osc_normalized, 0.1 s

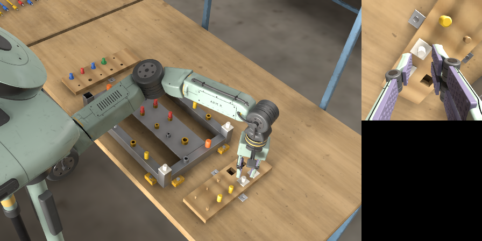R 632 -408 78, 0 0 -100, -49 87 0, 28. Base. Camera -139 -736 1146, 54 42 -73, 67 -74 6

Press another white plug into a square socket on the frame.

[0.006, 0.003, -0.058, 0.000, 0.000, 0.000, 0.54, 0.000, 0.000, 0.000]
